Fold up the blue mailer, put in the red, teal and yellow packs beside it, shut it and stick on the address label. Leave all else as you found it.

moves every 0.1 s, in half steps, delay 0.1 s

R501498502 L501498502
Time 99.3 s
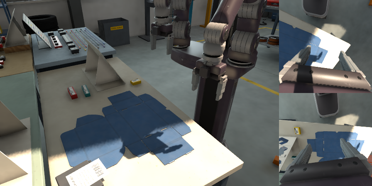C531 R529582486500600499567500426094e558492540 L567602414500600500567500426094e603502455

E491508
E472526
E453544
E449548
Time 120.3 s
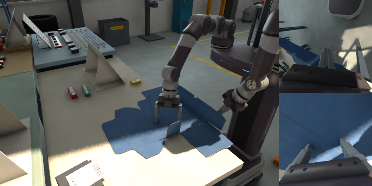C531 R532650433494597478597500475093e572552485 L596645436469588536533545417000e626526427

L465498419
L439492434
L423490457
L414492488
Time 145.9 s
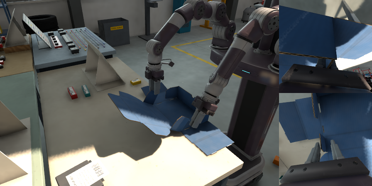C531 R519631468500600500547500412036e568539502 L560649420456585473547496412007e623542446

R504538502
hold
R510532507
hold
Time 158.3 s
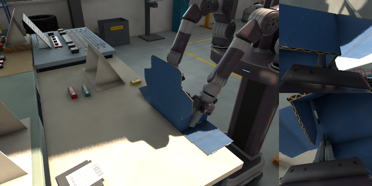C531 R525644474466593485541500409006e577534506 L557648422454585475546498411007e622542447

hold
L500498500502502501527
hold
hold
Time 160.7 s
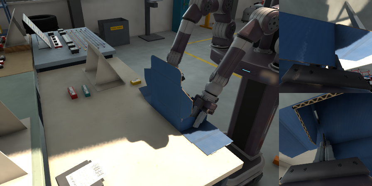C531 R525644474466593485541500409006e577534506 L560649424454585474549500413028e624542448

hold
hold
L504496502
hold
hold
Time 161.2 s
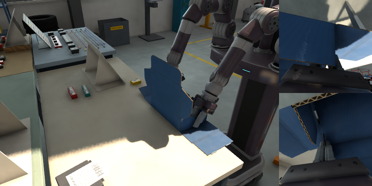C531 R525644474466593485541500409006e577534506 L560648424453585474549500413028e625542448

hold
L494500499
L490500497500502500472
L494500499
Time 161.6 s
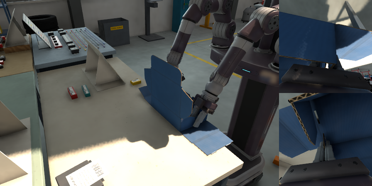C531 R525644474466593484541500409006e577534506 L559648424453585474549500413028e624542448

hold
hold
hold
hold
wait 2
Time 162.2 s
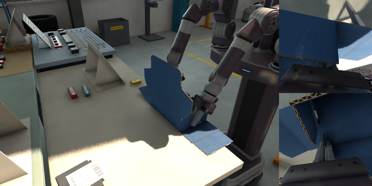C531 R525644474466593484541500409006e577534506 L558649423453585475548500412006e624542447

L500500500
R499498502500502500500 L496500498
R499498502500504500500 L492500498500504500500
R502498501500506500500 L490500497500506500500
R502498501 L491500495
R502498501500502500500 L495500497499502502500
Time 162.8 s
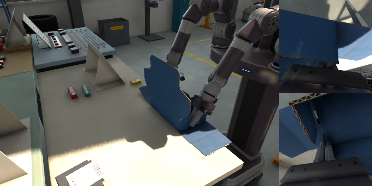C531 R525644474465593486538500408006e578534506 L557649423453585476545500411006e623542447

hold
hold
R504494502502492496524
R505482503504484493500
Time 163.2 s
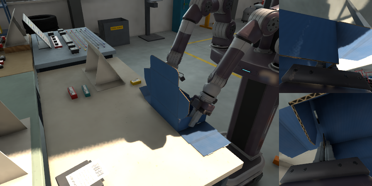C531 R525644474465593486537500407006e578534506 L556649422453585477545500410006e623543446

R516452513506488483500
R526426524505496476480
R515438541490498475500
R490466555473500478500
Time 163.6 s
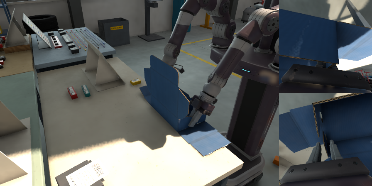C531 R527634477476596487544499410029e575523507 L556649422452585477545500410006e623543446

R470486568461502480500
R461494577453502483500
R454498582449502485490
R450504589453502487500
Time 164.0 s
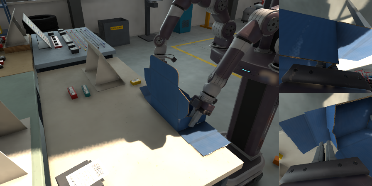C531 R522630491490592462541469414010e569523525 L556649422452585477544500410006e623543446

R449518595461502489500
R452538595476502495500
R463558578490502497500
R484578541
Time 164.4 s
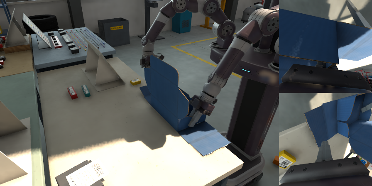C531 R511634511497578438537443426000e558537545 L556649423452585477544501410006e623543446

R502576505
R514544476e499532484
R520510465e510502476
R516488472e510486480
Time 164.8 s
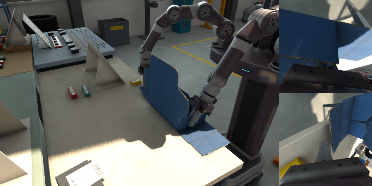C531 R510648514497577437536442427000e554549548 L556649423452585477544500410006e623543446

R510480485502500501515
R505476494502498496500
R504472496503496495535
R504468493503494495500
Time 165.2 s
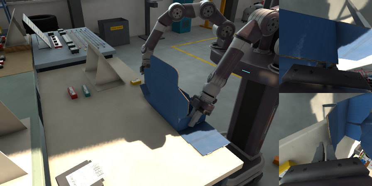C531 R512645511497578438536443427015e556546545 L556649423452585476545500411006e623543446

R508466488503496495515
R512464481503496495500
R513466479502496496500
R506480488
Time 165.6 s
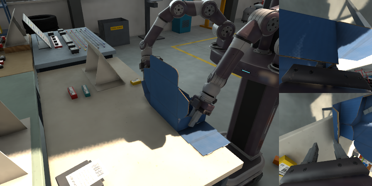C531 R513638508502579439536443427050e557540543 L556649423452585476545500411006e623543446

hold
R503498499
hold
R506494492501498498510
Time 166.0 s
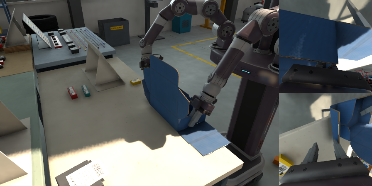C531 R514636507504580440536443427050e558539542 L556649423452585477544501410006e623543446

R514482471502496496500
R523476454502496496510
R530482441502496496500
R533492438502498496508
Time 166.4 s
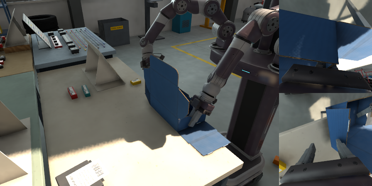C531 R517632500507580441537443427069e559536539 L556649423452585476545500411006e623543446

R534498437502498496500
R533502438502496496500
R533506438502496496500 L501500498500500500500
R532506440505498498494
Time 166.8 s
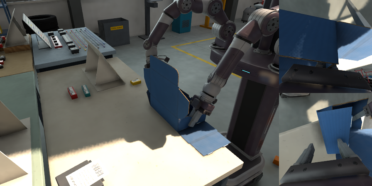C531 R523632487510581442537442427077e562534530 L556649423452585476545500410006e623543446

R530508446516498504500
R526510453525496508486
R521512468529496510500
R514514480532496512492 L502500501
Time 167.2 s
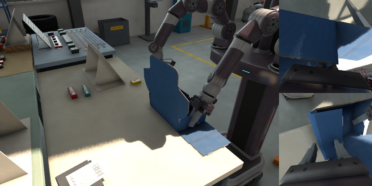C531 R529634475509588453540454421058e566532520 L556649422452585476545500410006e623543446

R507520490534498513500
R504524496534498513500
R503528499531498514500
R499530502527500518492
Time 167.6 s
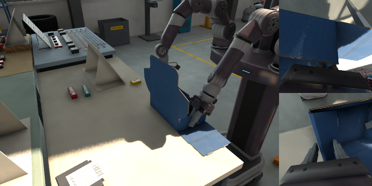C531 R530639473501597476544478413050e569531511 L556649422452585476545500410006e623543446

R497530505520502526500
R496530507513502531495
R493524505503502533496
R492520503494500533497
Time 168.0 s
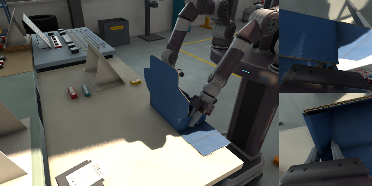C531 R529645474482598488545498411037e572532504 L556649422452585477545500410006e623543446

R494510499490500529500
R496504500488500523488
R497500505492500516500
R497498510498500508490
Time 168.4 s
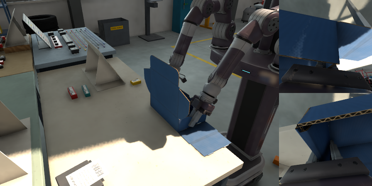C531 R528647474464591481546499411031e580537507 L556649423452585477544501410007e623543446

R494496512501502503490
R491494513504502502490
R492494512505502503490
R495496506505500503490
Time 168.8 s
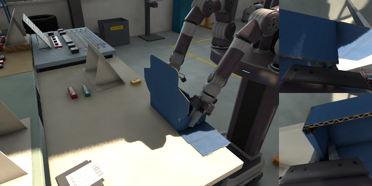C531 R528646475463590479545497411020e581537510 L556649422452585477545500410006e623543446

R496502504505500503490
R498512504505500503491
R501516503504500502492
R501520503504500502492
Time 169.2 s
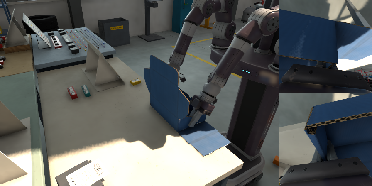C531 R527646476462590479545498411015e581538510 L556649423453585476545500411006e622543446

R501522503504500502492
hold
hold
R501522503503500499500
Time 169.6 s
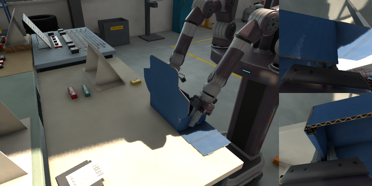C531 R527646476462590480545499411015e582538510 L556649423453585476545500411006e622543446

R501524503
hold
R501524503503500499504
R502524501
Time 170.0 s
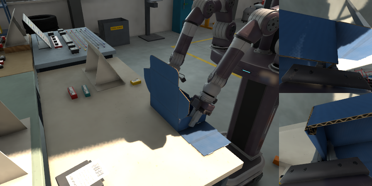C531 R527646476462590480545499411014e582538510 L556649423453585476545500411006e622543446

R502522501
hold
hold
hold
R502518501503500499508
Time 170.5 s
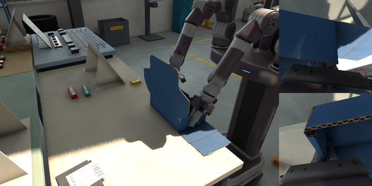C531 R527647476462590480545499411014e582539511 L556649423453585476545500411006e622543446

hold
hold
hold
R502508501500500500510
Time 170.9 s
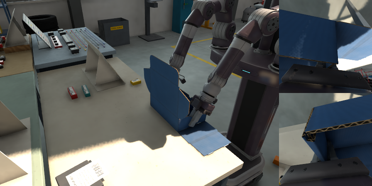C531 R527648476462590481545500411014e582540510 L556649423453585476545500411006e622543446

R502508501500500500507
R500504500
R500498500
R500490500
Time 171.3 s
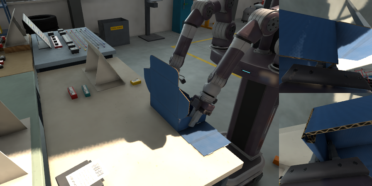C531 R527649476463591481545500411021e581540510 L556649423452585476545500410006e622543446

hold
hold
hold
hold
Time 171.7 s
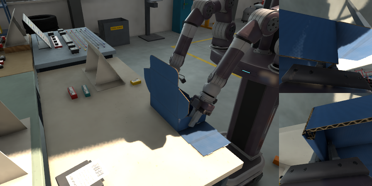C531 R527648476462591481545500411021e582539510 L556649422452585477545500410006e623543446

hold
R504494497500500500503
R505492494500500500513
R506496492
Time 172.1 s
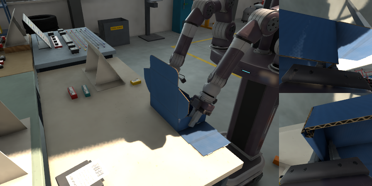C531 R527647475462591481545500411034e582539510 L556649422452585477545500410006e623543446

R504500493500500500492
R501498498
R500496504500500500485
R498494508
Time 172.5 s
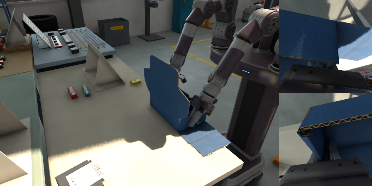C531 R527647475462591481545500411016e582539510 L556649423452585478544501410007e623543446

R498492508500500500493
R499492506500500500493
R501494503500500500493
R503504499
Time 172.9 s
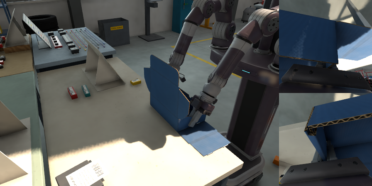C531 R527646476462591482545501411013e582538510 L556649423452585477544501410006e623543446

R504514500
R504514500
R504514502
R504516502
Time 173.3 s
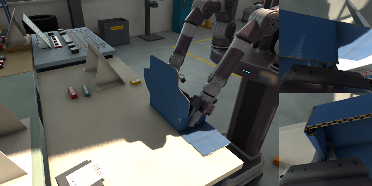C531 R527647476462591481545500411013e581539510 L556649423452585476545500410006e622543446

R504520502
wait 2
R504522502
R504524502
R504526502
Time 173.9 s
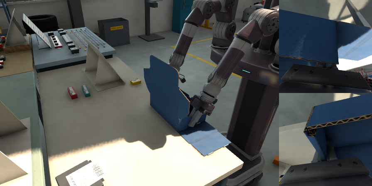C531 R527647476462590481545500411013e582539510 L556648423452585476545500410006e622543446

R504526502500500500505
hold
hold
R504520502
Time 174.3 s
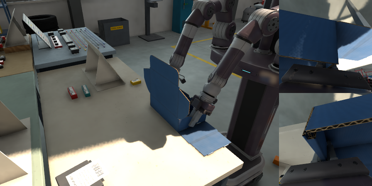C531 R527648476461590481545500411014e582540510 L556648423452585476545500411006e622543446

hold
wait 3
R504520502501500498508
hold
hold
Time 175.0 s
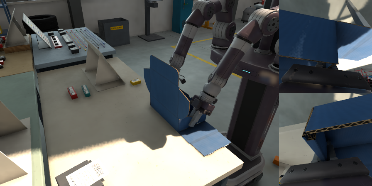C531 R527648476461590481545500411013e582541511 L556648423452585476545500411006e622543446

R502514501
R502512501500500500510
R502512501500500500507
R502508501
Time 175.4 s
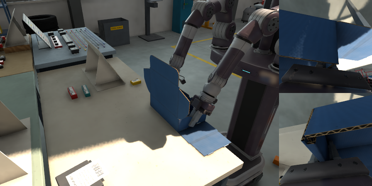C531 R527649476462591481545500411024e582541510 L556648423452585476545500410006e623543446

R502498501
R501486503
R499486502
hold
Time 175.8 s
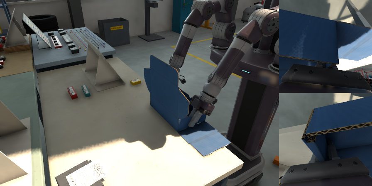C531 R527649476463591481545500411021e582539510 L556648422452585477544500410006e623543446

hold
hold
hold
hold
L496494498500500500526
